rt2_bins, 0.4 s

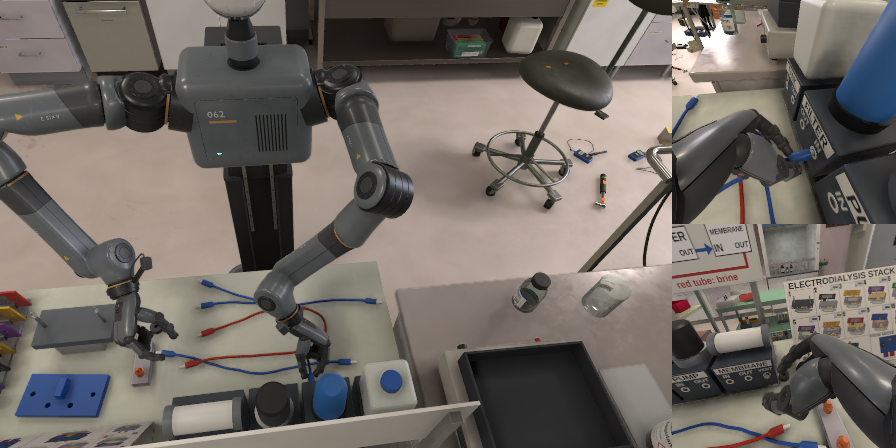R 484 -227 1001, 28 62 -73, 90 -43 -1, 19, tips 26 20 124, 26 72 125, 6 40 65, -13 38 59. L 544 93 900, 60 -17 -78, 5 -97 25, 2, tips 25 -31 125, 25 -59 124, 6 -40 65, -13 -38 59. Base. Camera 918 36 1937, -61 14 -78, 15 99 6

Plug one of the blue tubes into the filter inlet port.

0 128 128 128 128 128 128 204 128 128 128 128 128 128 128 128 128 128 128 128 128 128 128 128 128 128 255 129 117 124 127 137 123 128 128 128 128 128 128 128 128 128
